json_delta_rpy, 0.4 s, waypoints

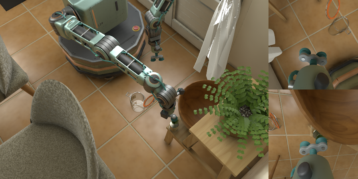R 772 -130 343, 14 3 -99, 94 30 14, 0. L 436 96 245, 37 -15 -92, -67 -73 -15, 40. Camera 1092 -517 1494, -41 27 -87, 64 77 -7

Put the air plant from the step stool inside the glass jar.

{"right": {"position": {"x": 1.5, "y": 0.2, "z": -7.4}, "rotation": {"roll": -0.1, "pitch": 1.6, "yaw": -3.0}}, "left": {"position": {"x": 0.0, "y": 0.0, "z": -0.1}}}
